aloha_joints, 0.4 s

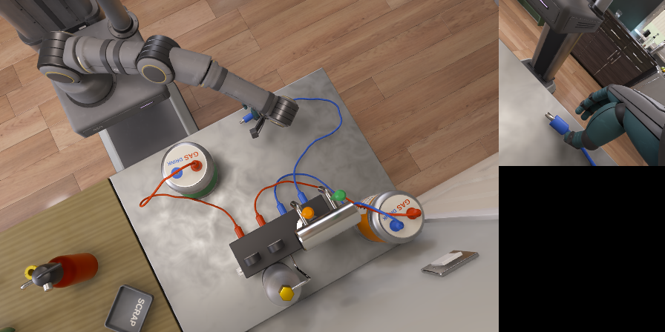R joints -57 69 -20 45 -144 -99 35, 332 380 55, 7 -8 -99, -99 -12 -6, 31, tips 13 18 105, 18 61 105, 3 61 105. Torso joints 548. Base. Camera 643 215 1146, -15 8 -99, 46 89 0
[-1.001, 1.210, -0.353, 0.781, -2.518, -1.724, 0.616, 0.38, 0.013, 0.018, 0.105, 0.018, 0.061, 0.105, 0.003, 0.061, 0.105, 0.548, 0.000, 0.000, 0.000]

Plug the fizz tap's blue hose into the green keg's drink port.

[-1.002, 1.227, -0.353, 0.779, -2.516, -1.713, 0.612, 0.38, 0.013, 0.017, 0.105, 0.018, 0.060, 0.105, 0.003, 0.061, 0.105, 0.548, 0.000, 0.000, 0.000]
